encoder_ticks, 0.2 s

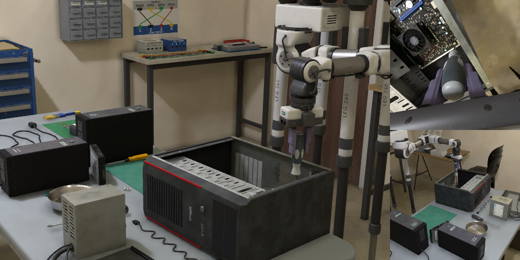R joints -97 96 88 109 83 89 99, 594 312 232, 1 -1 -100, -93 37 -1, 31. Torso joints 675. Base. Camera 1837 1256 731, -64 -71 -28, -75 67 1
949,3142,3054,3290,2993,3061,3177,31,675,0,0,2048

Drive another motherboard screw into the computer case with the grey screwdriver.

953,3127,3048,3287,3004,3071,3539,22,675,0,0,2048
